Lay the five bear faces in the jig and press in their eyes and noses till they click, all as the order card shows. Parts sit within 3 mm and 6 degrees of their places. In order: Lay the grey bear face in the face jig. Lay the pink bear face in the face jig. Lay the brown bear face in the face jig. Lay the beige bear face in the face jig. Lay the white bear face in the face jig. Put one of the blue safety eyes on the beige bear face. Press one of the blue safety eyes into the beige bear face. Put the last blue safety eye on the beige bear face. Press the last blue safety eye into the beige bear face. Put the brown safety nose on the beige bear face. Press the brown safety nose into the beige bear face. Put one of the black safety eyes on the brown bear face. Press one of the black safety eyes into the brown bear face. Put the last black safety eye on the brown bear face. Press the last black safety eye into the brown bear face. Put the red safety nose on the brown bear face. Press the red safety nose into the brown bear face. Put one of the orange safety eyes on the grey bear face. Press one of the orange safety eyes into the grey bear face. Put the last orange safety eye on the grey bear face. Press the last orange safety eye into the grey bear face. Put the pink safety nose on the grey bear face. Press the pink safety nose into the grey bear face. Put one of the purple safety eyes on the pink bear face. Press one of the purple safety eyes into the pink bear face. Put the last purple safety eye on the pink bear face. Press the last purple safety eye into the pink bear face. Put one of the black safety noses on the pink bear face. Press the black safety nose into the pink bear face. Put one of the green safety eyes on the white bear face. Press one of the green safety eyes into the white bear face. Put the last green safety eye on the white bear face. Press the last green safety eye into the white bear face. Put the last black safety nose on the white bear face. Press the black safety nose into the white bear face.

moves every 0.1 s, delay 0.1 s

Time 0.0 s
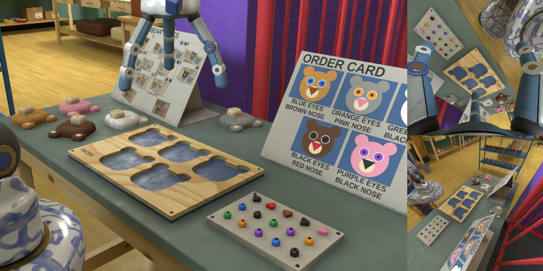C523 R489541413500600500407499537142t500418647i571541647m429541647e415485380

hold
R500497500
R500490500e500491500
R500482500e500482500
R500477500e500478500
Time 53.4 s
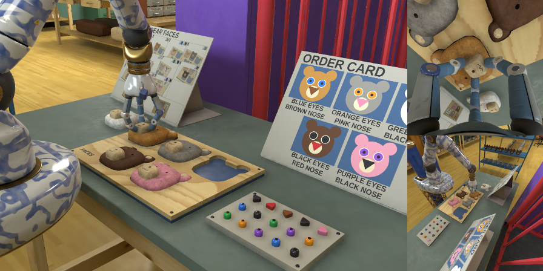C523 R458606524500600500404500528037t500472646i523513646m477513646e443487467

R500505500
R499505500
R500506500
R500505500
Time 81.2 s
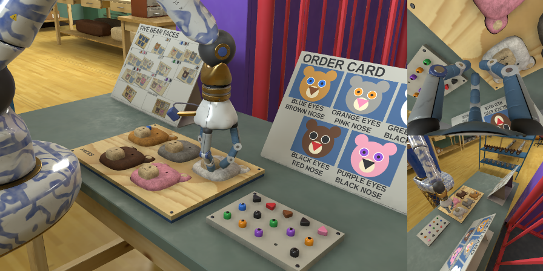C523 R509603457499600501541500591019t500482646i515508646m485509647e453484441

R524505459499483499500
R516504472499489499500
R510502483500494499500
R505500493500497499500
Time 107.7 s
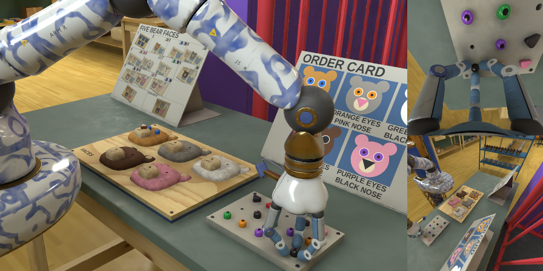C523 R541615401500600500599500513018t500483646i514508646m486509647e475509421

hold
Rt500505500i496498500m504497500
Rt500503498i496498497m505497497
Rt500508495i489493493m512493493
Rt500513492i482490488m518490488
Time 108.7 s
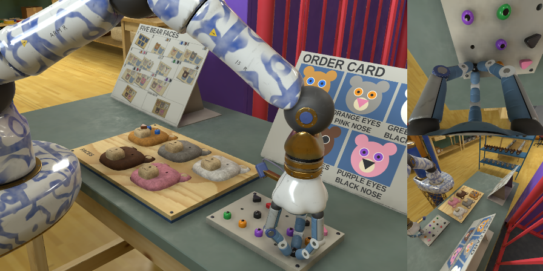C523 R541615401500600500599500513010t500488645i511506646m489506646e475509421

R500493500
R500491500
R499489501
R493489507
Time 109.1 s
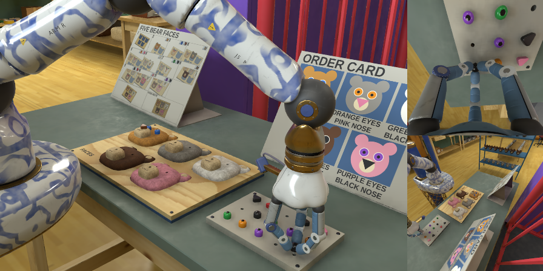C523 R541612401500600500599500513010t500488645i511506646m489506646e475508421

R486490516
R476491528e484475519
R467491536e478471524
R461492542
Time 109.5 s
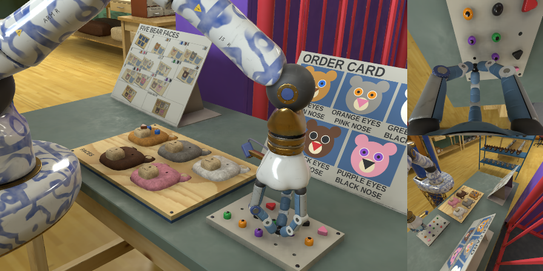C523 R531607412500600500599500513010t500488645i511506646m489506646e467497428

R459493544
R459494545
R458495546
R459495546
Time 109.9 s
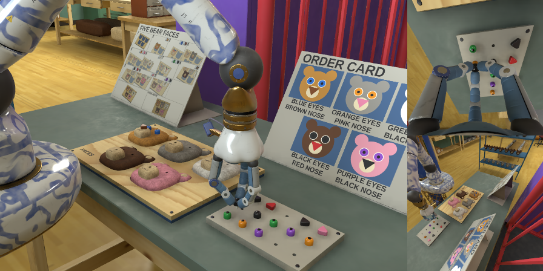C523 R513605430501600500599499513010t500488645i511506646m489506646e454485438

R459495546501500501500
R459495546
R459495545
R459495545
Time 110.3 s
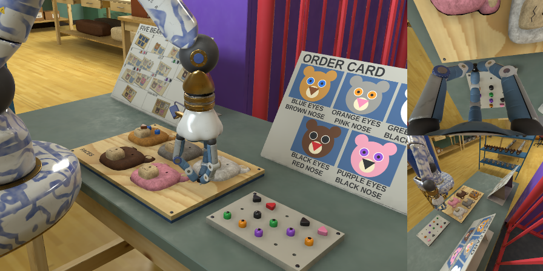C523 R497603447501600500599499513010t500488645i511506646m489506646e445480443

R459495546
R459496545
R458497546
R459498545
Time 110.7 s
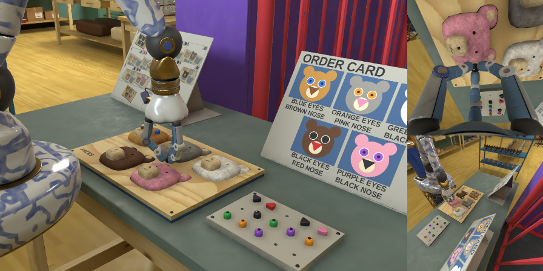C523 R479601466500600500599500513010t500488645i511506646m489506646e432475448

R459498545
R459499546
R459501545
R463503540
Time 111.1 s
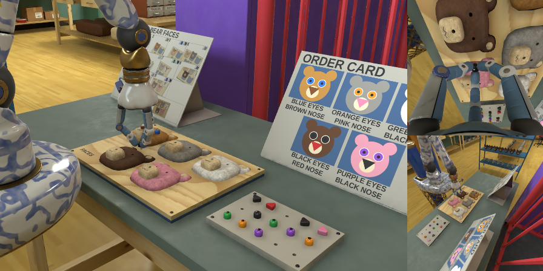C523 R461600485500600499599500513010t500488645i511506646m489506646e423473453

R469505534
R481509522
R492511510
R498508503
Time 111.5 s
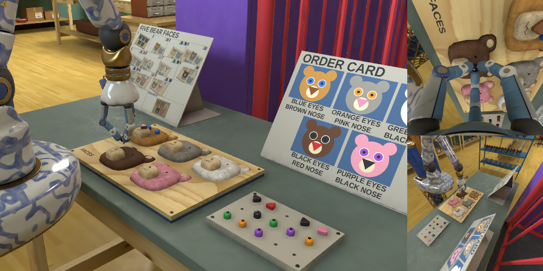C523 R449604497500600499599500513010t500488645i511506646m489506646e420474459

R500502501501500500500
hold
hold
Rt500511494i484491490m516491490
R500502501t500509496i487493493m514493492
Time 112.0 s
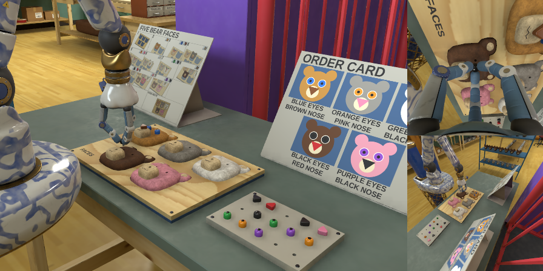C523 R449605497500600500599500513010t500488645i511506646m489506646e420475460

R499504502t500507497i489494494m511494494
R499505502t500506497i490495495m510495494
R500505501t500506497i491495495m509495495
R500505500i491496495m509496495
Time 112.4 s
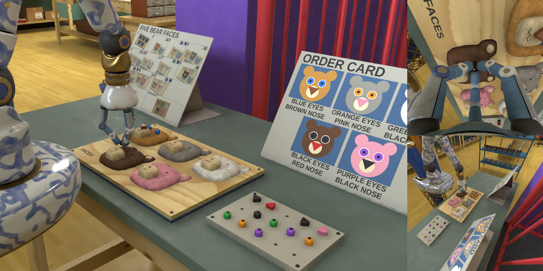C523 R449606498500600500599500513010t500487646i512506646m489507646e421476462

R500505500i492496496m508496496
R500505500t500505498
R500505500
R500503500
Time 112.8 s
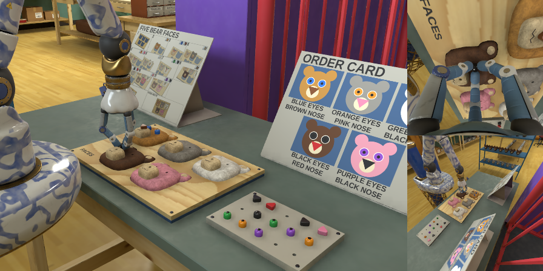C523 R449609498500600500599500513011t500487646i512506646m489507646e422477464

hold
Ri493497496
hold
Rt500504498i494497497m506497497
Rt500502499i498499499m502499499
Rt500499500i501500500m499500500
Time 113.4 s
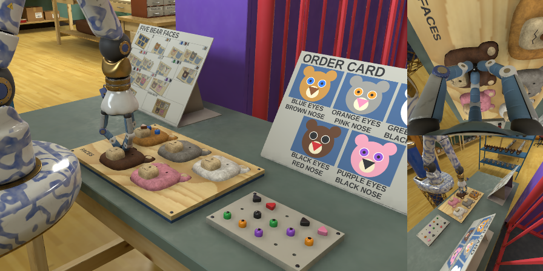C523 R449609498500600500599500513011t500486646i512507646m489507646e422477464

Rt500499500i501501500m499501500
Rt500498500i501501500m499501500
Rt500498500i501501500m498501500
hold
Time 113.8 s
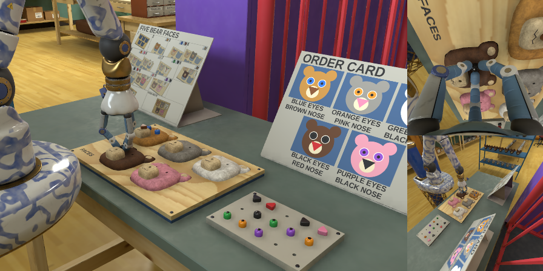C523 R449609498500600500599500513015t500485646i514507646m487508646e422477464

Rt500499500
Rt500499500i501501500
R500495500t500499500m499501500
R500490500
R500492500
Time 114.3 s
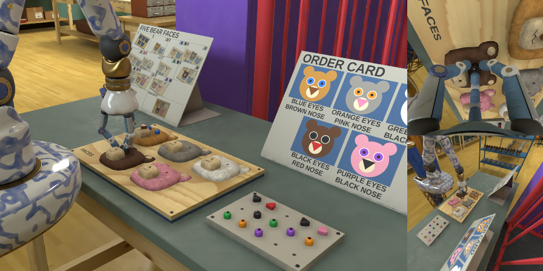C523 R449609498500600500599500513018t500483646i515508646m485509646e422477464

hold
hold
hold
Rt500502500i499499500m501499500
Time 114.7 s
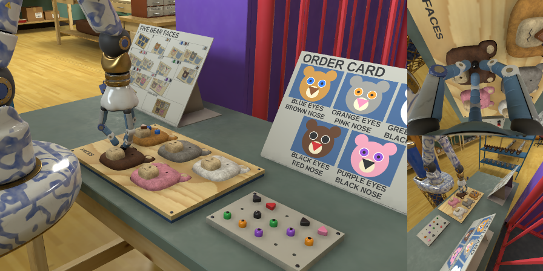C523 R449607498500600500599500513019t500482646i515509646m485509646e421476462

R500501500t500505500i497498500m504497500
hold
R500501500t500505500i496498500m504498500
R500503499t500505500i496498500m504498500
R500505499t500505500m504498500
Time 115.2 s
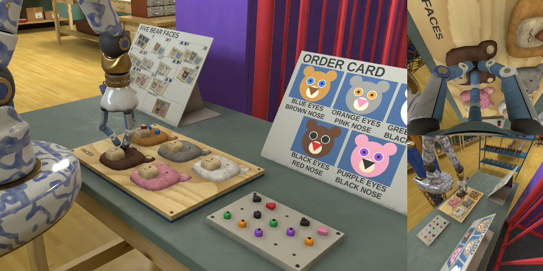C523 R449607498500600500599500513009t500488646i511507646m489506647e422476463

R500507500t500505500i496498500m504497500
R500508500t500502499i498499499m503498498
R500508500t500504497i493496496m507496495
Ri494496496
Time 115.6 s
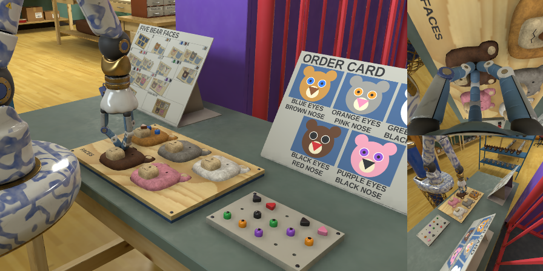C523 R448608498500600500599500513005t500491647i510506647m491506647e422477464

hold
hold
R501498500t500503499i496497498m505497498
R501490500t500501500i498499500m502499500
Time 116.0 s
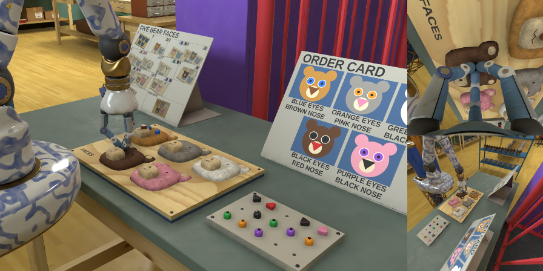C523 R449608498500600500599500513003t500492645i509505645m492505645e422477463

R504484497t500499500i501501500m499501500
R509482492500498500500t500493501i506504501m494503501
R523488480500492500500t500492501m493504501
R538496467500486500500t500493501i505503501
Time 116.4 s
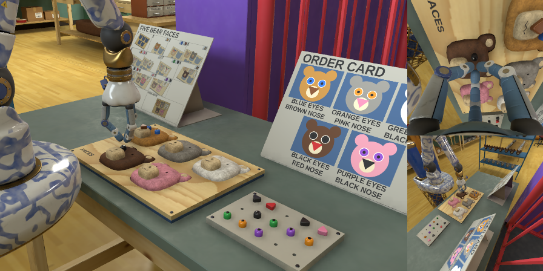C523 R452602496500600501599500515009t500488646i511507646m490506646e420475459

R547501458499482500500
R551501454499478500500
R552502453499476499500
R554502452499474499500
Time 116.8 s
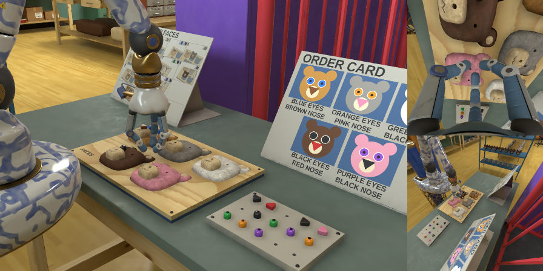C523 R472602478499600500590500543018t500483647i515509646m485509646e429475452

R553503453499473500500
R553503453500471500500
R553503453500471499500
R553503453499472499500
